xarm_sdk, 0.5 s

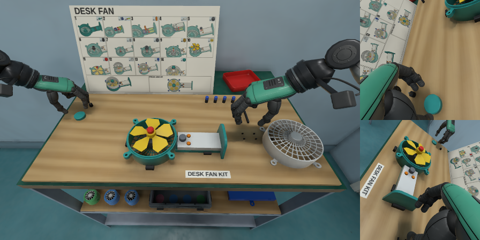R 447 -195 129, 1 0 -100, 22 98 0, 44, tips 15 17 124, 24 77 126, 7 76 125, -10 40 66, -21 39 59. L 567 382 60, 0 0 -100, -49 87 0, 51, tips 14 -14 125, 23 -80 126, 6 -80 126, -10 -40 66, -22 -39 59. Base. Head 0 40. Camera 149 0 469, 66 0 -75, 0 -100 0
right.set_servo_cartesian([447.3, -194.8, 128.8, 179.8, 0.5, 167.3])
right.set_gripper_position(389)
right.move_thumb(15.1, 17.3, 124.1)
right.move_index(23.6, 76.5, 125.6)
right.move_middle(6.6, 75.9, 125.0)
right.move_ring(-9.7, 40.3, 66.3)
right.move_little(-21.2, 39.3, 59.4)
left.set_servo_cartesian([567.1, 381.5, 60.3, -179.8, -0.1, -150.8])
left.set_gripper_position(448)
left.move_thumb(14.5, -14.3, 124.6)
left.move_index(23.4, -79.8, 125.7)
left.move_middle(6.3, -80.0, 125.8)
left.move_ring(-10.2, -40.1, 66.0)
left.move_little(-21.6, -39.1, 59.2)
base.move(0.0, 0.0, 0.0)
head.move(0.2, 40.0)

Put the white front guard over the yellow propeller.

right.set_servo_cartesian([439.9, -316.9, 117.8, 180.0, 0.0, 191.5])
right.set_gripper_position(396)
right.move_thumb(15.2, 17.0, 124.1)
right.move_index(23.6, 76.6, 125.5)
right.move_middle(6.6, 76.0, 124.9)
right.move_ring(-9.7, 40.4, 65.8)
right.move_little(-21.1, 39.4, 59.4)
left.set_servo_cartesian([567.2, 381.6, 60.2, -179.8, -0.1, -150.8])
left.set_gripper_position(450)
left.move_thumb(14.6, -14.1, 124.6)
left.move_index(23.4, -80.0, 125.8)
left.move_middle(6.3, -80.1, 125.8)
left.move_ring(-10.2, -40.0, 66.0)
left.move_little(-21.3, -39.1, 58.6)
base.move(0.2, 0.0, 0.0)
